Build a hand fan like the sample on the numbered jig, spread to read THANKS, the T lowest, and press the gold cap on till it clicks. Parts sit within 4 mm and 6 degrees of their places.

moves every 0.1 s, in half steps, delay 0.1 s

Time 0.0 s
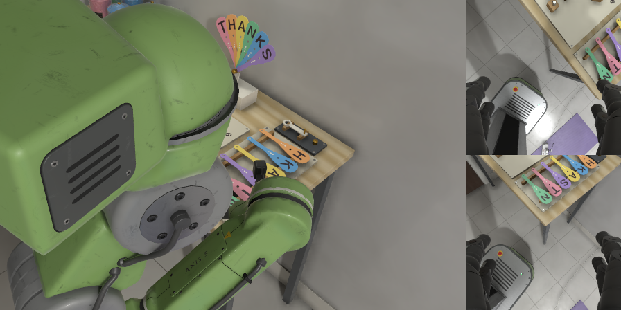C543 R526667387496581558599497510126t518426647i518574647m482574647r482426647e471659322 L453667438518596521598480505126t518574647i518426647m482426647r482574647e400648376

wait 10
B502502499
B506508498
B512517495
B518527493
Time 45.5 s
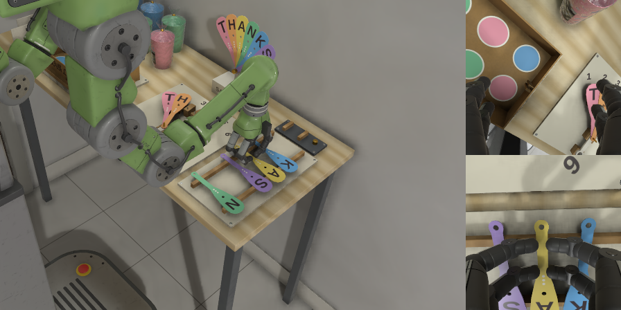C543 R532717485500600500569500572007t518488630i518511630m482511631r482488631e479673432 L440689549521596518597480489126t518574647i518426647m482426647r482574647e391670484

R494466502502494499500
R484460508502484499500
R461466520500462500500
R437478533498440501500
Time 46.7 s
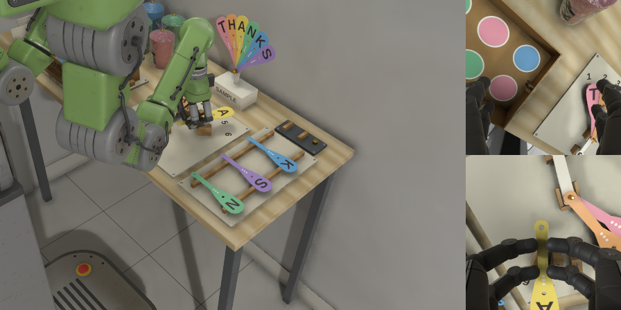C543 R494708506501600499446501584007t518488630i518511630m482511631r482488631e470668436 L440689549521596518597480490126t518574647i518426647m482426647r482574647e391670484

R439504530501442502500
R464506519503464501500
R486508507503484501500
R496506501
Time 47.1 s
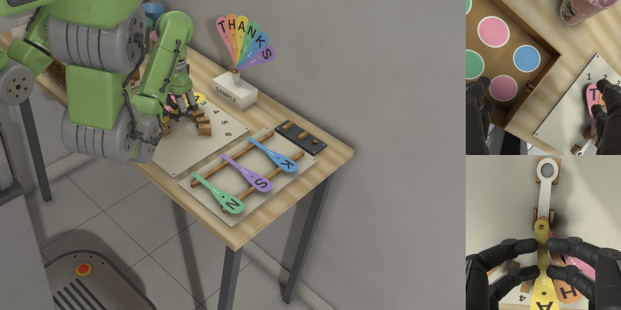C543 R483710512500600500419500558007t518488630i518511630m482511631r482488631e467667439 L440689549521596518597480490126t518574647i518426647m482426647r482574647e391670484

hold
R501500497
hold
hold
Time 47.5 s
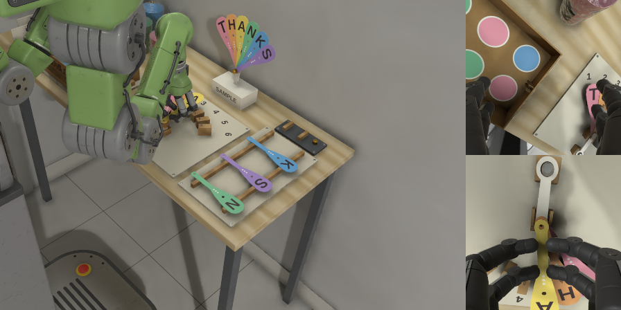C543 R483710512500600500418500558007t518488630i518511630m482511631r482488631e467668439 L440689549521596518597480490126t518574647i518426647m482426647r482574647e391670484

hold
R499500498
R499506498502500499500
R499510498
R499512496
R499512498
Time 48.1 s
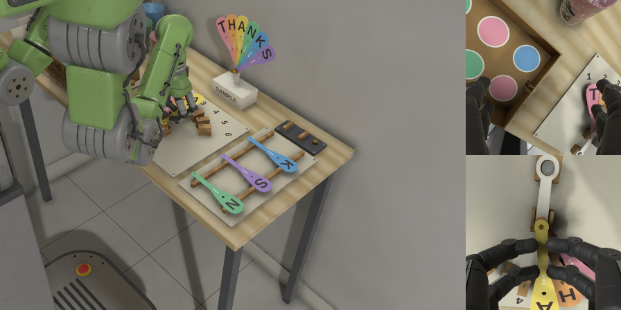C543 R483712512500600501419500558007t518488630i518511630m482511631r482488631e467669439 L440689549521596518597480490126t518574647i518426647m482426647r482574647e391670484

R499510498
R501506497
R499502498
hold
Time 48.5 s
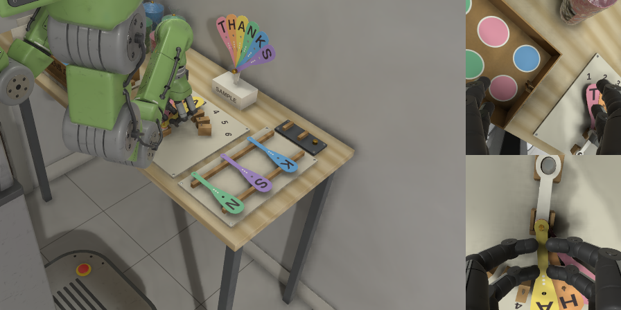C543 R483714512500600501419500558007t518488630i518511630m482511631r482488631e467669438 L440689549521596518597480490126t518574647i518426647m482426647r482574647e391670484

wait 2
R499500498t500502499i500496498m500495498r500505498
Rt500501500i500499500m500499500r500501500
R499500498t500499500i500501500m500501500r500499500
R501500497t500498500i500502500m500502500r500498500
Rt500497500i500503500m500503500r500497500
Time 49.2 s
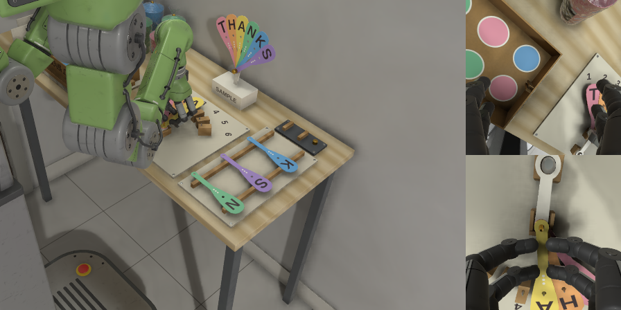C543 R483714512500600501419500558007t518488630i518511631m482511631r482488631e467670438 L440689549521596518597480490126t518574647i518426647m482426647r482574647e391670484

Rt500494500i500507500m500507500r500494500
Rt500496500
hold
R499498498
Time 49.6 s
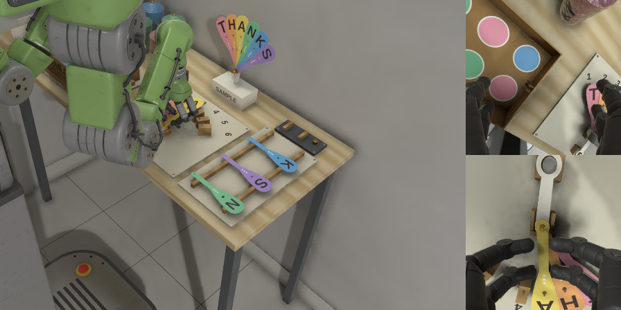C543 R483714512500600501419500558018t518482630i518516631m482516631r482483631e467670438 L440689549521596518597480490126t518574647i518426647m482426647r482574647e391670484

R499496498
R499490498
R499482498
R499474496500502500500
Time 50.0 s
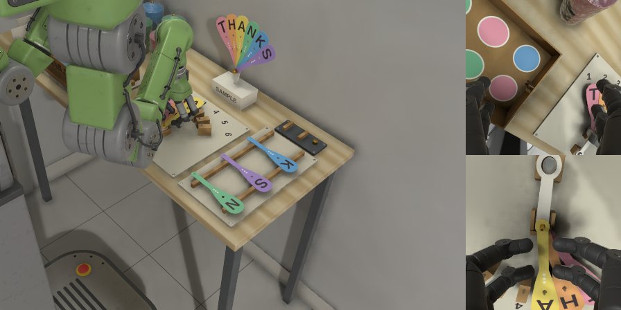C543 R483714512500600501419500558021t518482630i518518631m482518631r482481631e467669438 L440689549521596518597480490126t518574647i518426647m482426647r482574647e391670484

R502470493500506500500
R510476475500522500500
R521486452500542500500
R533496425500566500500
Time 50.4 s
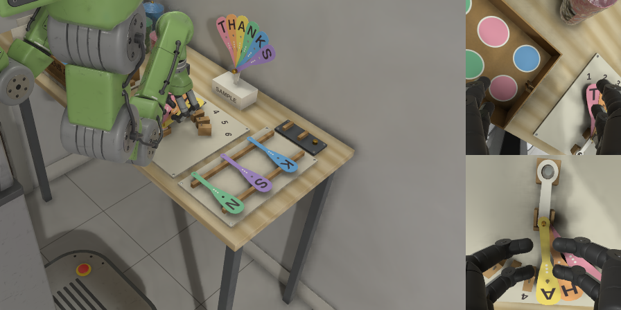C543 R483708510500600501423499563021t518482630i518518631m482518631r482481631e467668437 L440689549521596518597480490126t518574647i518426647m482426647r482574647e391670484

R540498405498584501500
R545500395498594501500e485498422 Le500502500
R545500395498596501500e479494423
R545500393498596501500
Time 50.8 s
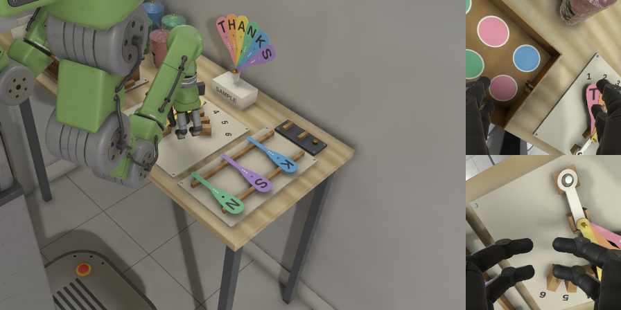C543 R491708493500600501468499595021t518482630i518518631m482518631r482481631e465670423 L440689549521596518597480490126t518574647i518426647m482426647r482574647e391671484

R545502393498596501500
R545502395498594501500
R543504400497590499500
R535514420497572499500
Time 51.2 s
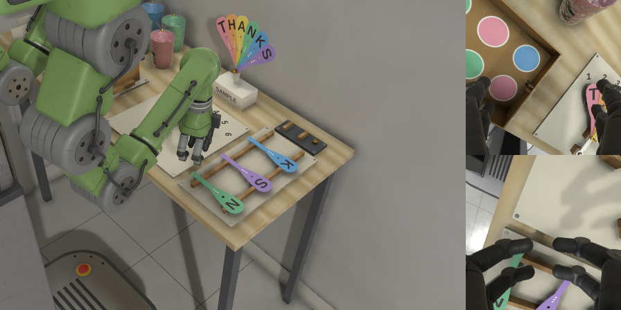C543 R501708471499600501535499594021t518482630i518518631m482518631r482481631e459670411 L440689549521596518597480489126t518574647i518426647m482426647r482574647e391671484

R526524442497552499500
R514526467497530499500
R506522487
R501512497500502500500
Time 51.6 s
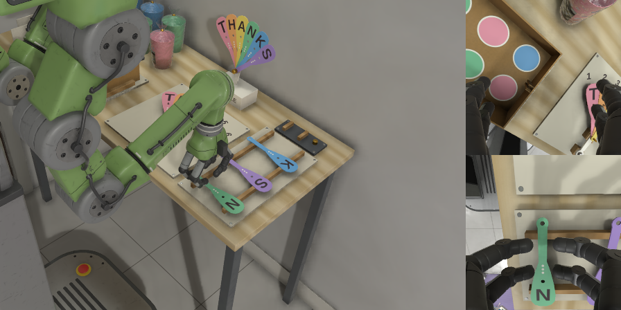C543 R506712458500600500569500573021t518482630i518518631m482518631r482481631e453672407 L440689549521596518597480489126t518574647i518426647m482426647r482574647e391671484

hold
hold
R499506498e503516501 Le503510503
R499514498e500518500
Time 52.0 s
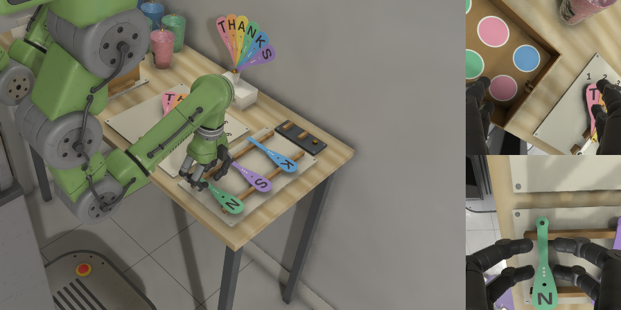C543 R506713458500600500570500572021t518482630i518518631m482518631r482481631e453673407 L440689549521596518597480489126t518574647i518426647m482426647r482574647e391671484

R500516500e499510498
R498514501t500503500i500497500m500497499r500503499
R497512499t500506500i500495500m500494499r500506499
R499508498i500495500m500495500r500505500
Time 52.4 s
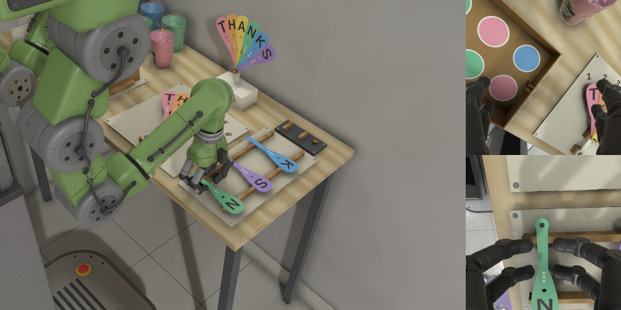C543 R507716458500600500569500572020t518482630i518518631m482518631r482482631e453675407 L440689549521596518597480489126t518574647i518426647m482426647r482574647e391672485

Ri500495500m500495500r500505500
Rt500502500i500496500m500495500r500505500
Rt500502501i500496501m500495500r500505500
Rt500503501i500496501m500499500r500502500
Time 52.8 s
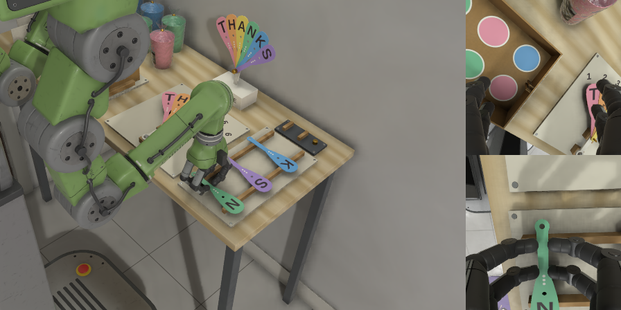C543 R507717458500600501569500572008t518488630i518512630m482512631r482488631e453675407 L440689549521596518597480489126t518574647i518426647m482426647r482574647e391672485

Rt500499500i500499500m500498499r500502499
Rt500501498i500496497m500495497r500505497
Rt500502497i500494496m500493496r500506496
Rt500502498i500495497m500495497r500506497
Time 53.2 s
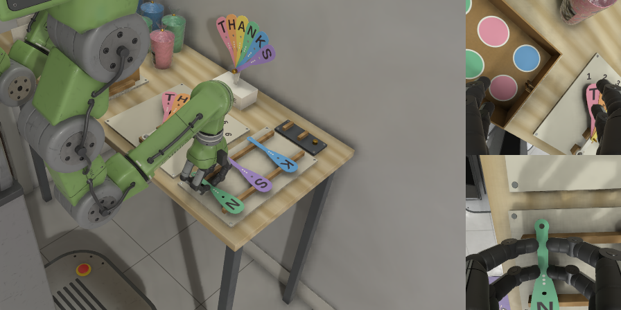C543 R507717458500600501570500572007t518488630i518511630m482511631r482488631e453675407 L440689549521596518597480489126t518574647i518426647m482426647r482574647e391672485

R497500499
R497492499t500502499i500496498
R498480501500498500500
R496466508500492500500
R489460523500482500500
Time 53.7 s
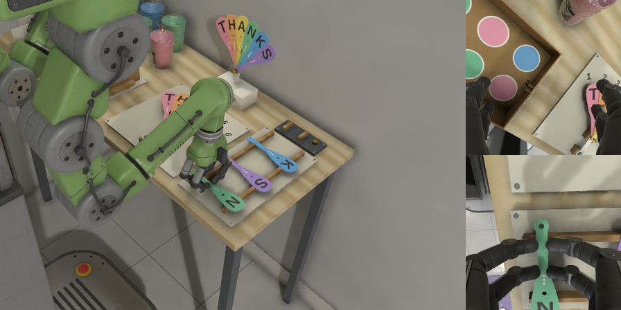C543 R506714458500600500569500573007t518488630i518511630m482511631r482488631e453675407 L440689549521596518597480489126t518574647i518426647m482426647r482574647e391672485

R476466553500458500500
R464478583500434500500
R454490603500418500500
R451496613500412500500
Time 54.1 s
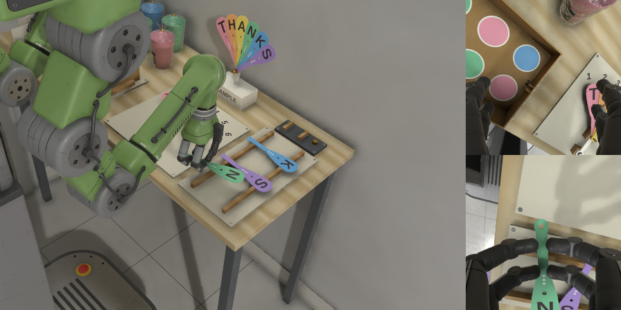C543 R501709471500600500540500592007t518488630i518511630m482511631r482488631e458672410 L440689549521596518597480489126t518574647i518426647m482426647r482574647e391672485

R451498617500410500500
R451498617503408501500
R451498613503410501500
R455500605503416501500
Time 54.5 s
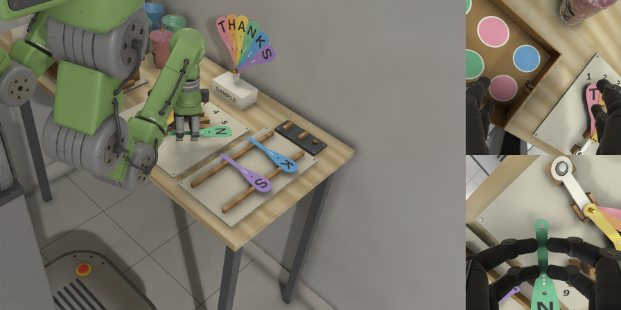C543 R491709495500600499476501597007t518488630i518511630m482511631r482488631e466670424 L440689549521596518597480490126t518574647i518426647m482426647r482574647e391672485

R465504580503436501500
R476508553503458501500
R490508525503480501500
R496506506
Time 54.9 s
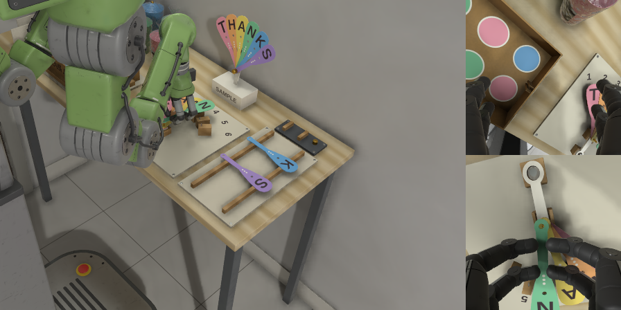C543 R484710510500600499440501580007t518488630i518511630m482511631r482488631e468669438 L440689549521596518597480490126t518574647i518426647m482426647r482574647e391672484

R499504498
hold
hold
hold
R501498497499500498500
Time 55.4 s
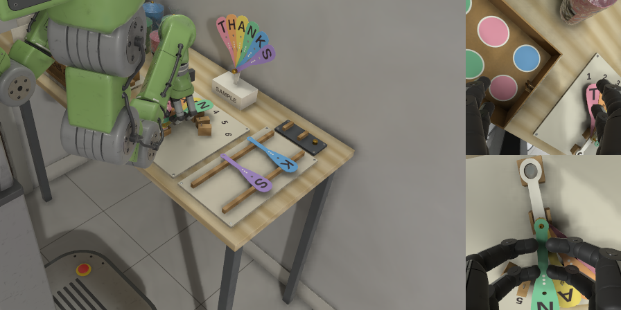C543 R484711510500600500439500579007t518488630i518511630m482511631r482488631e468669438 L440689549521596518597480490126t518574647i518426647m482426647r482574647e391672484

R501500497499502498500
R501504497
R502508499
R502510499
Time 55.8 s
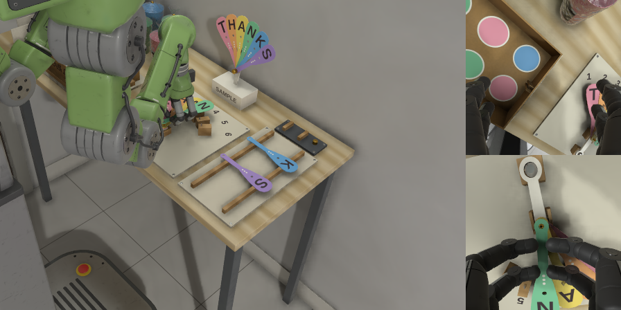C543 R485711510501600500440501580007t518488630i518511630m482511631r482488631e468669438 L440689549521596518597480489126t518574647i518426647m482426647r482574647e391672484

R499510498
R499508498
R499506498
hold
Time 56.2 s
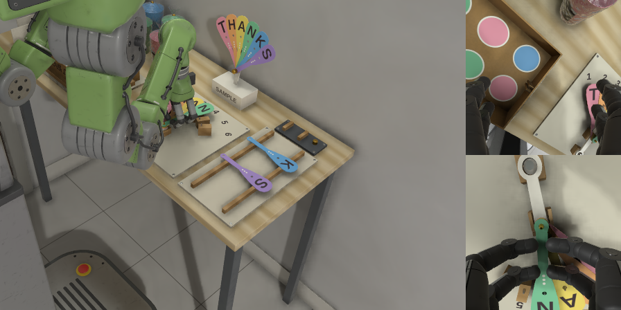C543 R485713511501600500440501580007t518488630i518511630m482511631r482488631e468670438 L440689549521596518597480489126t518574647i518426647m482426647r482574647e391672484

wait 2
R499500498t500501500i500498499m500497499r500503499
Rt500501500i500499500m500499500r500501500
Rt500499500i500501500m500501500r500499500
R499500498t500498500i500502500m500502500r500498500
Rt500497500i500503500m500503500r500497500
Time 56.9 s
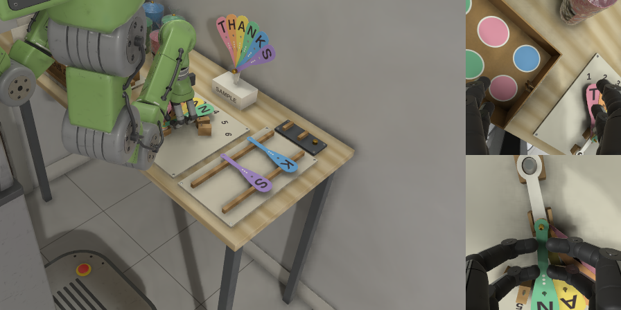C543 R485714510501600500440501580008t518487630i518511630m482511631r482488631e468670438 L440689549521596518597480489126t518574647i518426647m482426647r482574647e391672484

Rt500496500i500505500m500505500r500496500
Rt500496500i500506500m500506500r500495500
Rm500505500
R499498498
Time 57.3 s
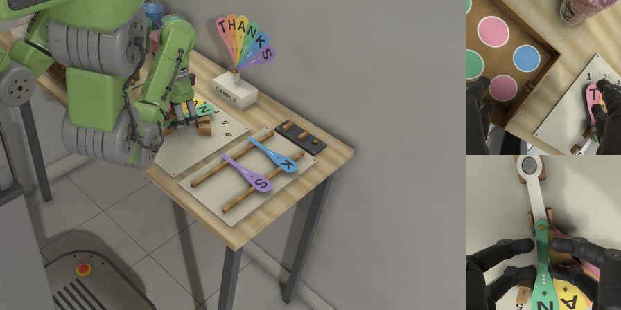C543 R485714510501600500440501580018t518483630i518516630m482516631r482483631e468670438 L440689549521596518597480489126t518574647i518426647m482426647r482574647e391672484

hold
R499492498
R499484498
R501476497500502500500
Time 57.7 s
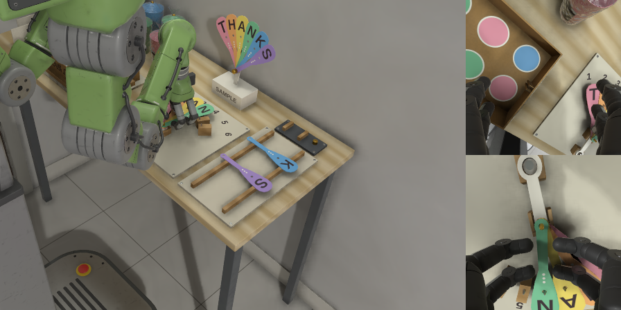C543 R485713510501600500440501580021t518482630i518518630m482518631r482482631e468670438 L440689549521596518597480489126t518574647i518426647m482426647r482574647e391672484

R505472496500504500500
R528476490500520500500
R561486480500544500500
R594492473500568500500
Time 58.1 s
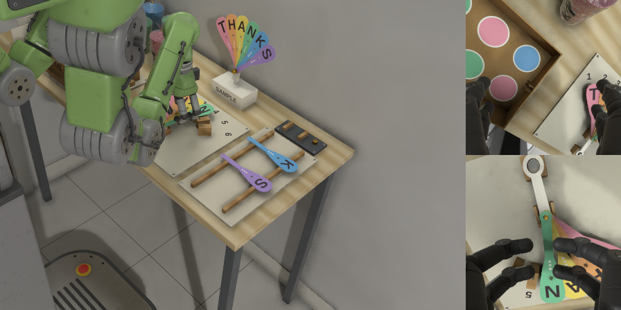C543 R489708509501600500448501586021t518482630i518518630m482518631r482482631e468668438 L440689549521596518597480489126t518574647i518426647m482426647r482574647e391672484

R615498465500582500500
R624498462500590500500
R626500461500592500500
R626500461499592498500
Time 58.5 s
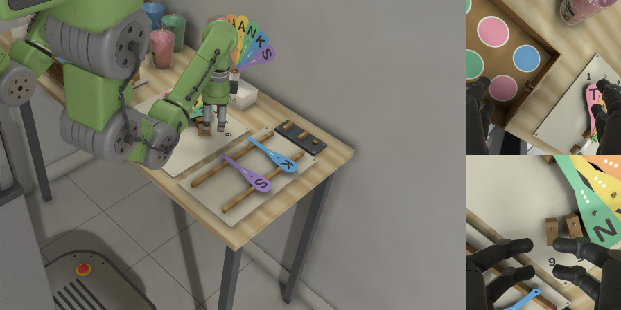C543 R513708502499600500505500600021t518482630i518518630m482518631r482482631e475669439 L440689549521596518597480489126t518574647i518426647m482426647r482574647e391672484

R624502462499590498500
R608508468499578498500
R584518474501560497500
R551524482501538497500
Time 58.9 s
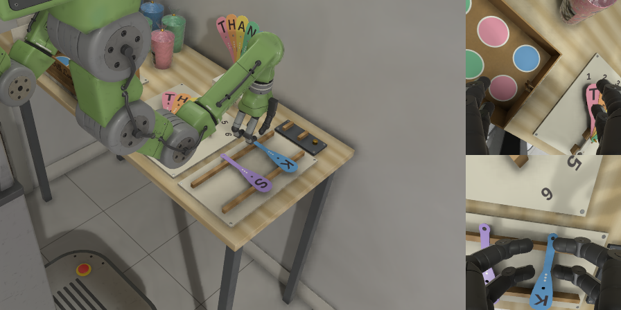C543 R536709495499600500560501580021t518482630i518518630m482518631r482482631e485669441 L440689549521596518597480489126t518574647i518426647m482426647r482574647e391672484

R521520493
R504512499499504498500
R497504499
hold
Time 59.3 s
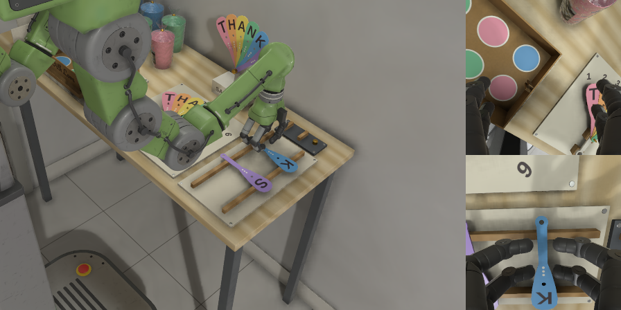C543 R541713494499600500570501572021t518482630i518518630m482518631r482482631e488670441 L440689549521596518597480489126t518574647i518426647m482426647r482574647e391672484

hold
R498500501
R498506501
R497510499
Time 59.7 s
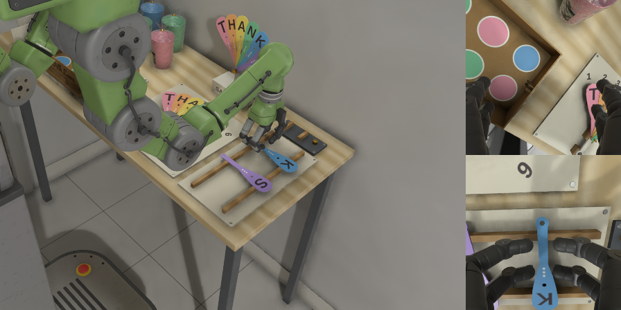C543 R541714494500600500570500572021t518482630i518518630m482518631r482482631e488670441 L440689549521596518597480489126t518574647i518426647m482426647r482574647e391672484

R499514498
R499514498t500504501i500498501m500497500r500503500
R499510498t500506501i500495501m500495500r500506500
R497506499i500495500m500495500
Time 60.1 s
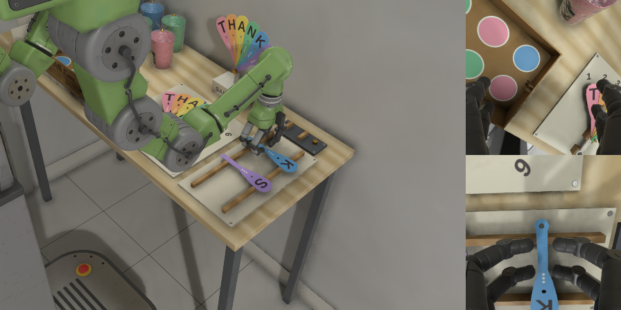C543 R541716494500600500569500572018t518484631i518518631m482517631r482483631e488670441 L440689549521596518597480489126t518574647i518426647m482426647r482574647e391672484

Rt500504500i500494500m500495500r500506500
Rt500503500i500495500m500495500r500506500
R499502498i500495500m500495500r500506500
Rt500498500i500499500m500497500r500501500
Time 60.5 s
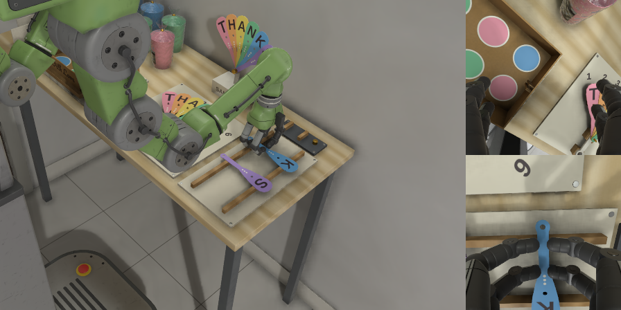C543 R541717494500600500570500572007t518489631i518512631m482512631r482489632e488671441 L440689549521596518597480489126t518574647i518426647m482426647r482574647e391672484

Rt500500498i500497497m500496497r500504497
Rt500502497i500494496m500494496r500507495
R499500496i500495497r500507496
R499490496
R496478499500498500500i500494497r500508496
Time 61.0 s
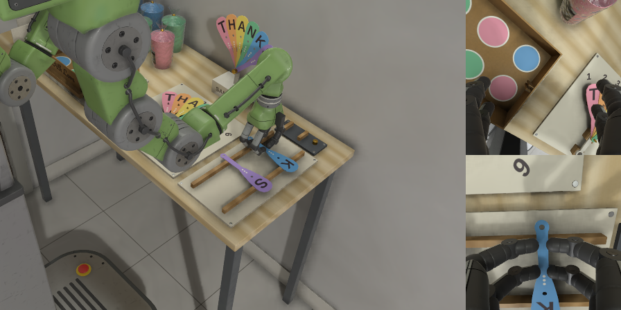C543 R541717494500600500570500572007t518488630i518511630m482511631r482489631e488671441 L440689549521596518597480489126t518574647i518426647m482426647r482574647e391672484

R482466504500490500500t500504499i500493497m500493496
R461460510500478500500t500504498i500492496m500492495r500509495
R419466518500454500500m500491495r500510495
R382478527500432500500
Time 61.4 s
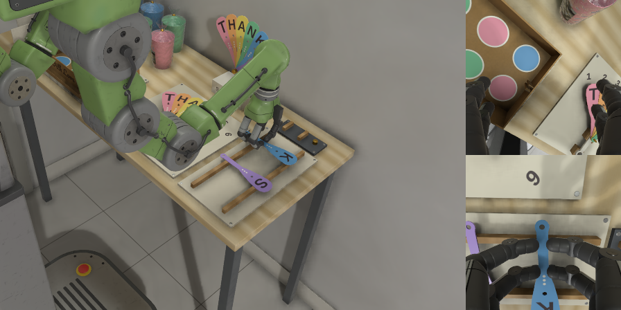C543 R538711495500600500564500577007t518488630i518511631m482511631r482489631e486670441 L440689549521596518597480489126t518574647i518426647m482426647r482574647e391672484

R359490533500420500500
R353496535500416500500
R354500537501414502500
R362502534501416502500
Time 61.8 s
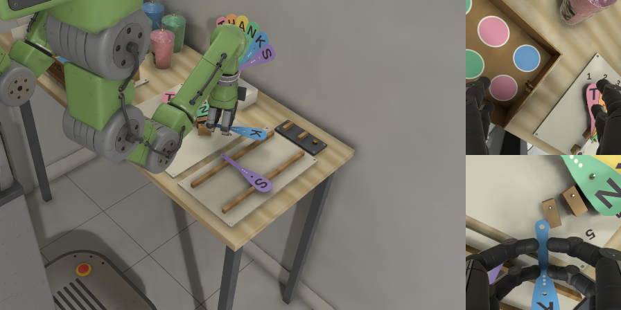C543 R511708502501600500516500599007t518488630i518511631m482511631r482489631e475671438 L440689549521596518597480490126t518574647i518426647m482426647r482574647e391672484

R389506527499432503500
R419510518499454503500
R458510508501476502500
R484508503
